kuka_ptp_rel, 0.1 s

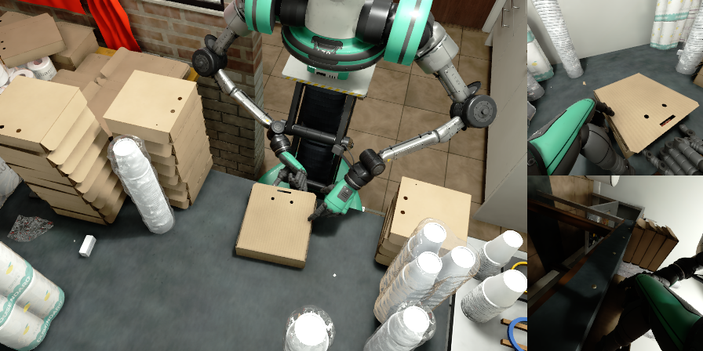R joints 17 41 -76 107 -64 -28 21, 376 -3 27, 93 2 -37, -3 100 0, 72, tips 15 -12 123, 15 106 124, 6 44 74, -10 40 66, -21 39 60. L joints 17 55 -48 117 34 -38 62, 413 99 79, -4 -51 -86, -100 7 1, 67, tips 15 12 123, 15 -97 126, 7 -43 74, -10 -40 66, -21 -39 59. Torso joints 333. Base. Camera 1053 185 1192, -51 -21 -83, -35 94 -2

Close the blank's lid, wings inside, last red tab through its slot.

R: GRIP(71.7)
L: PTP_REL {A1 -0.11, A2 -0.22, A3 -0.12, A4 -0.39, A5 -0.18, A6 0.28, A7 -0.11}
L: GRIP(66.6)
